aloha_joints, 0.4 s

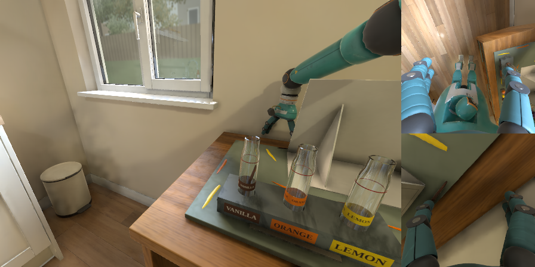R joints 49 82 -71 37 -63 65 164, 370 -735 36, 6 -1 -100, 92 -38 6, 126, tips 0 -74 146, 12 74 146, -12 74 146. L joints 122 32 -67 71 -69 107 -19, 439 -21 428, 1 0 -100, 0 -100 0, 126, tips 0 75 145, 12 -74 147, -12 -74 147. Torso joints 479. Base. Head -46 21. Camera 173 -66 293, 65 -67 -36, -72 -70 0
[2.124, 0.560, -1.169, 1.248, -1.205, 1.873, -0.329, 1.00, 0.000, 0.075, 0.145, 0.012, -0.074, 0.147, -0.012, -0.074, 0.147, 0.863, 1.429, -1.236, 0.647, -1.094, 1.142, 2.855, 1.00, 0.000, -0.074, 0.146, 0.012, 0.074, 0.146, -0.012, 0.074, 0.146, 0.479, 0.000, 0.000, 0.000, -0.799, 0.368]

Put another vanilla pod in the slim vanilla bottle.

[2.125, 0.558, -1.169, 1.246, -1.205, 1.873, -0.330, 1.00, 0.000, 0.075, 0.145, 0.012, -0.074, 0.147, -0.012, -0.074, 0.147, 0.894, 1.392, -1.240, 0.607, -1.112, 1.146, 2.862, 1.00, 0.000, -0.072, 0.147, 0.012, 0.074, 0.147, -0.012, 0.074, 0.146, 0.479, 0.000, 0.000, 0.000, -0.797, 0.366]
